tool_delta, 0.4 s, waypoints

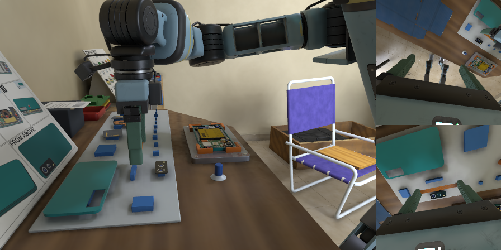R -90 175 442, 0 100 0, -10 0 99, 90. L 93 -58 235, 0 100 0, -35 0 94, 110. Base. Camera 226, 0 30 96, 100 1 0

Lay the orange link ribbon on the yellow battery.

R387610492500500500497 L500500500 B500500500
